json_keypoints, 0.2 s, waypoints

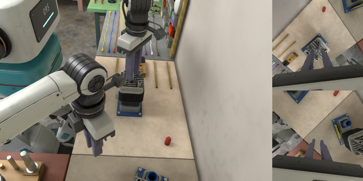R 340 -340 139, 0 0 -100, 63 -78 0, 22. L 431 -64 172, 0 0 -100, -52 -85 0, 29. Base. Camera 417 -621 644, 4 71 -70, 100 2 8
{"right": {"points": [339.6, -339.9, 258.6, 326.8, -323.6, 138.6, 353.0, -356.0, 138.6]}, "left": {"points": [431.3, -63.7, 292.4, 418.4, -84.6, 172.4, 444.1, -42.8, 172.4]}, "base": [0.0, 0.0, 0.000]}

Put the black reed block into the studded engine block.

{"right": {"points": [339.6, -339.7, 258.7, 326.8, -323.4, 138.7, 353.0, -355.8, 138.7]}, "left": {"points": [435.0, -35.7, 340.2, 427.1, -58.9, 220.2, 443.2, -12.5, 220.2]}}
